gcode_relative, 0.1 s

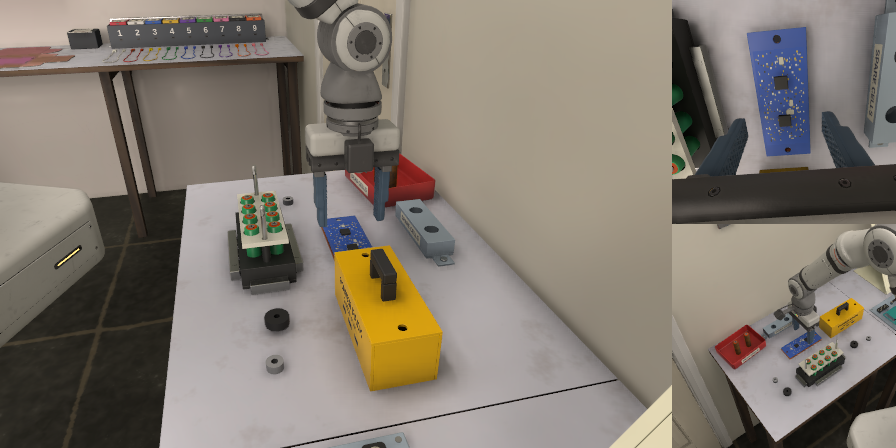R 504 255 879, -1 0 -100, 91 41 -1, 68. Base. Camera 605 -312 1182, -18 86 -49, 98 20 -1

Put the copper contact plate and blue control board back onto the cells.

G91 G1 X-0.2 Y-0.6 Z-2.0
